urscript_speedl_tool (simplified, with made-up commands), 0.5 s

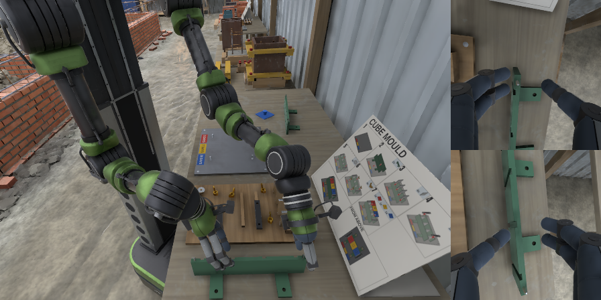R -30 550 307, 42 85 -32, -1 -35 -94, 39, tips 0 -28 146, 12 27 147, -12 27 147. L 164 549 300, 21 97 -14, -1 -14 -99, 39, tips 0 28 145, 12 -28 147, -12 -28 147. Base. Camera 1500, -3 60 80, 100 6 0

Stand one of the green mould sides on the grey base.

right: speedl(in_tool([-0.046, -0.006, -0.015, 0.06, -0.05, 0.00]), a=5)
right: rq_move(177)
right: set_thumb([0.000, 0.000, 0.000])
right: set_index([0.000, 0.000, 0.000])
right: set_middle([0.000, 0.000, 0.000])
left: speedl(in_tool([-0.086, -0.013, -0.012, 0.00, 0.00, 0.00]), a=5)
left: rq_move(176)
left: set_thumb([0.000, 0.000, 0.000])
left: set_index([0.000, 0.000, 0.000])
left: set_middle([0.000, 0.000, 0.000])
set_base([0.000, 0.000, 0.000])
